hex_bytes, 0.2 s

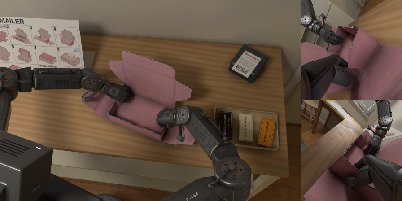R -14 1110 451, 1 100 4, -91 -1 42, 0, tips 12 33 104, 18 44 105, 3 45 106, -11 40 102, -23 41 92. L -193 1121 585, 14 94 31, -88 -2 47, 0, tips 13 -34 104, 16 -45 105, 4 -44 104, -10 -42 102, -23 -42 91. Base. Camera 1140, -6 89 45, 100 6 0

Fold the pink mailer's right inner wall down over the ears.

7FA80980080A8067F6FE780080080080080080080080080080080080080080080081080980F7E9630814FFF800800800800800800800800800800800800800800800800800800
